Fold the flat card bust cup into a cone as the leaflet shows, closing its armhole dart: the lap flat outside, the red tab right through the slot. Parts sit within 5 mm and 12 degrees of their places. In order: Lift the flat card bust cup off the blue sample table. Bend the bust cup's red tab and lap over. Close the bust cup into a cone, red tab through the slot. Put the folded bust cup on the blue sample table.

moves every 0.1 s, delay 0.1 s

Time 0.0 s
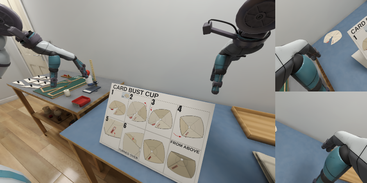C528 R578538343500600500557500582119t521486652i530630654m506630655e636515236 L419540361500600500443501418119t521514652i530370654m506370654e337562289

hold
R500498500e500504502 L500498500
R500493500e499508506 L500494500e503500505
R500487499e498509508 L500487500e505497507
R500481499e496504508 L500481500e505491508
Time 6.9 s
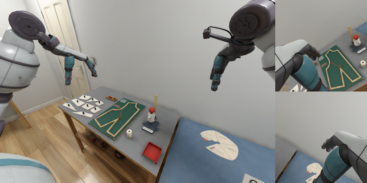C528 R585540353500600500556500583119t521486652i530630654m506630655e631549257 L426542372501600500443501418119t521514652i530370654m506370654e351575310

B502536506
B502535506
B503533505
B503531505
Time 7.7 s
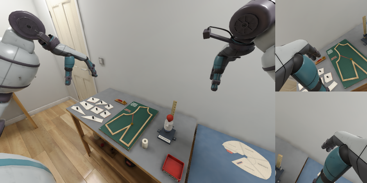C528 R585540353500600500557500583119t521486652i530630654m506630655e633549256 L426542372501600500443501418119t521514652i530370654m506370654e353575310

B502523503
B502520503
B501518503
B501516503
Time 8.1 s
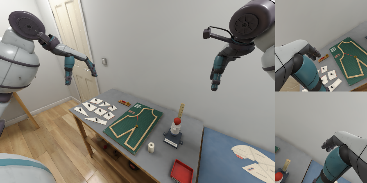C528 R585540353500600500556500583119t521486652i530630654m506630655e631549257 L426542372501600500443501418119t521514652i530370654m506370654e351575310

B501514502
B501512502
B501510502
B501508501
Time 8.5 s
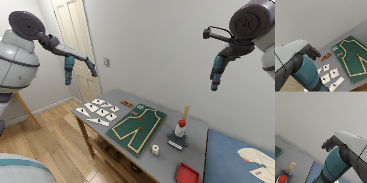C528 R585540353500600500556500583119t521486652i530630654m506630655e632549257 L426542372501600500443501418119t521514652i530370654m506370654e352575310

B500505501
B500503500
hold
hold
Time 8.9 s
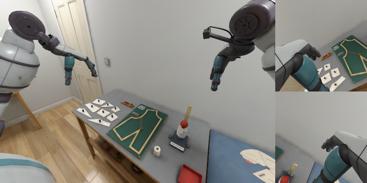C528 R585540353500600500557500583119t521486652i530630654m506630655e632549257 L426542372501600500443501418119t521514652i530370654m506370654e351575310

hold
hold
hold
hold
Rm500499500
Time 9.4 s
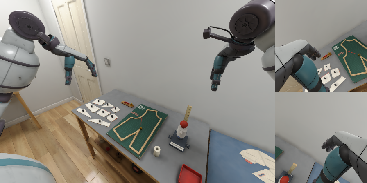C528 R585540353500600500557500583119t521486652i530630654m506630655e631549257 L426542372501600500443501418119t521514652i530370654m506370654e351575310

Ri498500500m500485501
Ri495500500m500447484
Ri493500499m502429455
Ri494500499m503443445
Rm502475458
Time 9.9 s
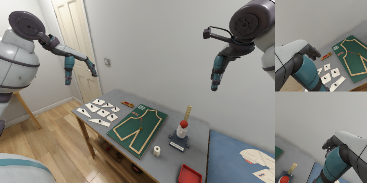C528 R585540353500600500557500583091t521486652i524629653m507567627e631549257 L426542372501600500443501418119t521514652i530370654m506370654e351575310

hold
Rm500498492
Rm501500494
hold
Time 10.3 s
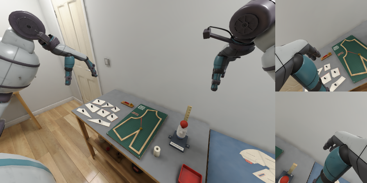C528 R585540353500600500557500583085t521486652i522629653m508554596e631549257 L426542372501600500443501418119t521514652i530370654m506370654e351575310

hold
hold
R511510496500507500500t500502500i499491502e509493488
R522521492500514500500t500505501i499488502e517486476
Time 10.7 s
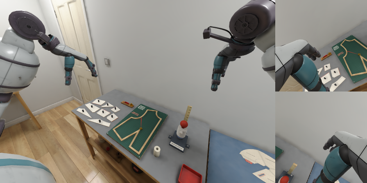C528 R585540353500600500557500582085t521486652i522629653m509555593e632548255 L426542372501600500443501418119t521514652i530370654m506370654e351575310

R531527489500519500500t500508501i500486501e520483470
R532528489500520500500t500510501i500488500e517482472
R532529489500520500500t500511500i500489500e515482474
R531529490500520500500t500511500i500489498e512481477
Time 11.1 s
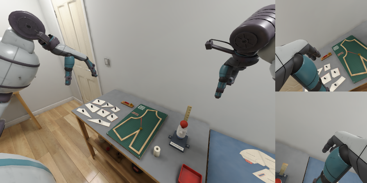C528 R598552350500600500577500564067t522496653i522612654m509555593e640541244 L426542373501600500443501418119t521514652i530370654m506370654e351575311

R531530490500520500500t500511500i501489493e510481479
R531529490500520499500t500510500i502489487e508480481
R531531489500519499500t500510497i502490484e506482484
R531530489500519500500t501511490i502491488e505482485
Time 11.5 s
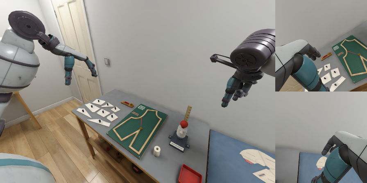C528 R610564345501600500592499540046t522509653i523597645m509555593e643533236 L426542372501600500443501418119t521514652i530370654m506370654e351575310

R531531490500520500500t502511483i501497493e503477487
R531532490500520500500t502509483i501497498e500473491
R531532490500520499500t500504490e500483494
R531533489500520499500t500504495i500499500e500492497
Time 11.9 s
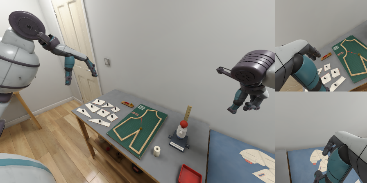C528 R623577341501600500599500513030t524523636i525590635m509555593e644525232 L426542372501600500443501418119t521514652i530370654m506370654e351575310

R531536489500520500500t500500502i500499500e500497499
R532536490500520500500t500503501i500496499m500500498e500505502
R532537490500519499500t500501499i500500499m499500500e502516501
R531540489499519499500t500501499i500499500e500513505
